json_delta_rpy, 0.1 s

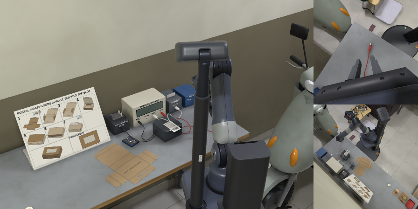R 484 -57 115, -9 -37 -93, -97 23 0, 29. Base. Camera -1135 433 1241, 84 -10 -53, -12 -99 -2

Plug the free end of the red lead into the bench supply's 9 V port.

{"arm": {"position": {"x": -5.2, "y": -7.4, "z": -10.4}, "rotation": {"roll": -0.1, "pitch": 0.2, "yaw": -5.3}}}
